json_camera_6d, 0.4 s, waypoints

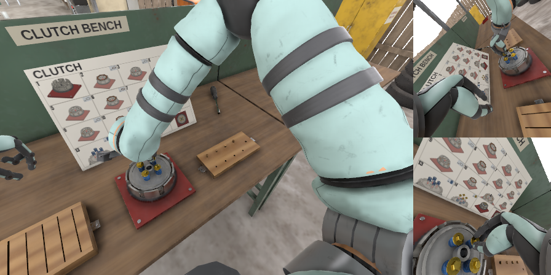R -165 56 531, -5 70 71, -9 -71 69, 6, tips 11 29 104, 20 46 105, 5 48 106. L -380 69 369, -4 70 71, -39 65 -65, 5, tips 13 -27 105, 13 -52 106, 6 -37 62. Base. Head -29 41. Camera 550, 5 -70 -71
{"right": {"position": [-0.165, 0.056, 0.531], "rotation": [-0.995, 0.030, -0.097, -0.089, -0.714, 0.694], "gripper": 0.006, "thumb": [0.011, 0.029, 0.104], "index": [0.020, 0.046, 0.105], "middle": [0.005, 0.048, 0.106]}, "left": {"position": [-0.380, 0.069, 0.369], "rotation": [0.919, 0.308, -0.247, -0.393, 0.646, -0.654], "gripper": 0.005, "thumb": [0.013, -0.027, 0.105], "index": [0.013, -0.052, 0.106], "middle": [0.006, -0.037, 0.062]}, "base": [0.000, 0.000, 0.000], "head": [-0.509, 0.708]}

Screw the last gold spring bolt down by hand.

{"right": {"position": [-0.165, 0.057, 0.531], "rotation": [-0.988, -0.139, 0.073, 0.150, -0.701, 0.697], "gripper": 0.012, "thumb": [0.011, 0.025, 0.104], "index": [0.019, 0.050, 0.105], "middle": [0.005, 0.052, 0.107]}, "left": {"position": [-0.380, 0.069, 0.369], "rotation": [0.919, 0.308, -0.248, -0.393, 0.646, -0.654], "gripper": 0.006, "thumb": [0.013, -0.028, 0.105], "index": [0.013, -0.052, 0.106], "middle": [0.005, -0.037, 0.062]}, "base": [0.000, 0.000, 0.000], "head": [-0.509, 0.708]}
